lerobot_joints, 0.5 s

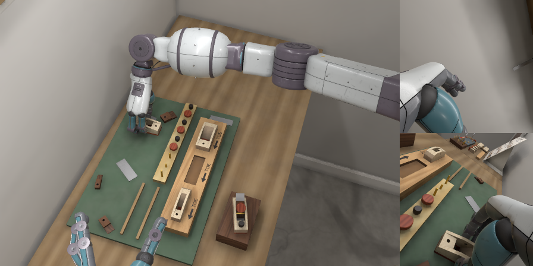R joints 78 27 -58 43 97 -83 -88, 842 -244 47, 0 0 -100, -8 100 0, 31, tips 21 30 153, 30 81 155, 6 82 154. L joints 18 30 11 131 68 -39 77, 610 221 429, 33 -93 17, -94 -34 1, 119, tips 22 14 152, 30 -130 154, 6 -130 154. Torso joints 534. Base. Camera 369 444 1130, 22 -54 -81, -92 -38 1
{"right_j1.pos": 78.2, "right_j2.pos": 27.4, "right_j3.pos": -57.6, "right_j4.pos": 43.2, "right_j5.pos": 97.4, "right_j6.pos": -83.1, "right_j7.pos": -88.3, "right_grip.pos": 26, "right_thumb_x.pos": 21.5, "right_thumb_y.pos": 30.1, "right_thumb_z.pos": 153.2, "right_index_x.pos": 29.7, "right_index_y.pos": 80.7, "right_index_z.pos": 154.6, "right_middle_x.pos": 5.7, "right_middle_y.pos": 82.1, "right_middle_z.pos": 154.5, "left_j1.pos": 18.4, "left_j2.pos": 29.8, "left_j3.pos": 10.8, "left_j4.pos": 130.8, "left_j5.pos": 68.0, "left_j6.pos": -38.5, "left_j7.pos": 76.6, "left_grip.pos": 100, "left_thumb_x.pos": 21.5, "left_thumb_y.pos": 13.7, "left_thumb_z.pos": 151.9, "left_index_x.pos": 29.9, "left_index_y.pos": -129.6, "left_index_z.pos": 153.6, "left_middle_x.pos": 5.8, "left_middle_y.pos": -130.1, "left_middle_z.pos": 154.5, "t1.pos": 534.1, "forward.pos": 0.0, "left.pos": 0.0, "turn_left.pos": 0.0}

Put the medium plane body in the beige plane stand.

{"right_j1.pos": 77.9, "right_j2.pos": 29.2, "right_j3.pos": -56.8, "right_j4.pos": 47.3, "right_j5.pos": 97.6, "right_j6.pos": -82.9, "right_j7.pos": -84.5, "right_grip.pos": 13, "right_thumb_x.pos": 22.6, "right_thumb_y.pos": 47.0, "right_thumb_z.pos": 149.7, "right_index_x.pos": 29.5, "right_index_y.pos": 70.2, "right_index_z.pos": 152.0, "right_middle_x.pos": 5.8, "right_middle_y.pos": 76.8, "right_middle_z.pos": 152.3, "left_j1.pos": 18.3, "left_j2.pos": 29.8, "left_j3.pos": 10.8, "left_j4.pos": 130.8, "left_j5.pos": 67.9, "left_j6.pos": -38.5, "left_j7.pos": 76.6, "left_grip.pos": 100, "left_thumb_x.pos": 21.5, "left_thumb_y.pos": 13.7, "left_thumb_z.pos": 151.9, "left_index_x.pos": 29.9, "left_index_y.pos": -129.6, "left_index_z.pos": 153.6, "left_middle_x.pos": 5.8, "left_middle_y.pos": -130.1, "left_middle_z.pos": 154.5, "t1.pos": 534.2, "forward.pos": -0.1, "left.pos": -0.1, "turn_left.pos": 0.0}
